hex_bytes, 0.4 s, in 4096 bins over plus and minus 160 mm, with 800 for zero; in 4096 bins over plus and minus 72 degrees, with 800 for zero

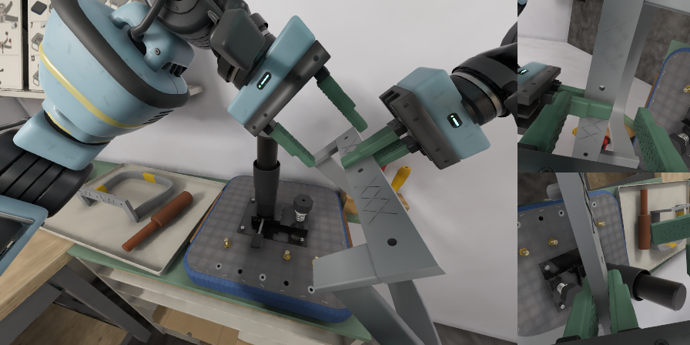R 144 140 220, -64 75 15, -73 -66 17, 11. L 90 93 204, 75 64 -17, -63 76 15, 62. Base. Head 0 35. Camera 485, 0 57 82, 100 0 0

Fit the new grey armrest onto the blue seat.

800800800800800800FFF8017DEA2A7F68147FC6F9800800800800800
